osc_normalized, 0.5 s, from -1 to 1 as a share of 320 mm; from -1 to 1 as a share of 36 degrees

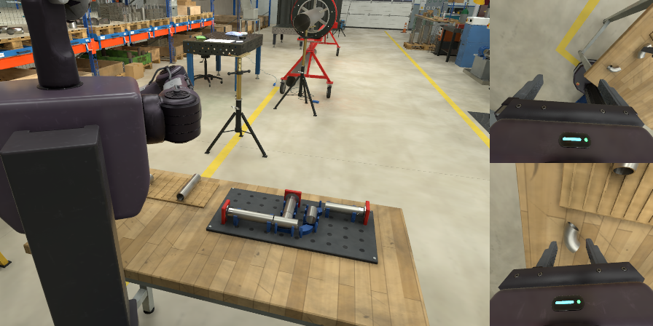R 489 -23 60, 0 0 -100, -32 -95 0, 56. L 441 327 309, 0 0 -100, 0 -100 0, 110. Base. Camera -690 -119 713, 85 -30 -44, -32 -95 3

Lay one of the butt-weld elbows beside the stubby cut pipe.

[0.000, 0.002, -0.128, -0.002, 0.003, 0.044, 0.58, 0.000, 0.000, 0.000, 0.000, 0.000, 0.000, -1.00, 0.000, 0.000, 0.000]
